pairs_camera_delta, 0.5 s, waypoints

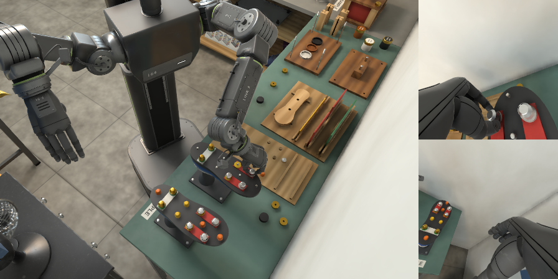R -294 -3 645, -2 55 83, 52 71 -46, 81, tips 13 -10 103, 18 89 104, 3 90 105, -11 90 102, -24 88 86. L 132 97 918, -1 55 83, -99 -14 8, 7, tips 12 -24 104, 13 -51 105, 5 -37 62, -9 -33 55, -18 -33 50. Base. Camera 1015, 2 -55 -83

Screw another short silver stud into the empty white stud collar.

R: position x=+1 y=-1 z=+0 | L: position x=-1 y=-1 z=+1 rotation rx=-0.5 ry=+36.9 rz=+56.3 grip=-7 thumb thumb_x=+1 thumb_y=-16 thumb_z=-5 index index_x=+2 index_y=+13 index_z=-5 middle middle_x=+0 middle_y=+0 middle_z=-6 ring ring_x=+0 ring_y=+0 ring_z=-4 little little_x=+1 little_y=+0 little_z=-4 | base forward=+0 left=+0 turn_left=+0.0
